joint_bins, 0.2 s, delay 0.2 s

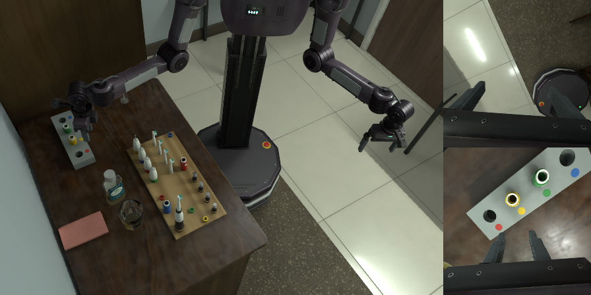R joints 7 12 51 79 32 -89 8, 303 -613 90, 0 -6 -100, -100 3 0, 40. L joints 0 0 37 96 1 -97 -38, 375 457 106, 0 0 -100, 0 -100 0, 110. Torso joints 843. Base. Camera 1217 -239 1256, -59 8 -80, 4 100 7

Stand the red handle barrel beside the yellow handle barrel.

100 144 75 158 164 112 168 92 128 128 128 128 128 127 128 255 127 128 128 128
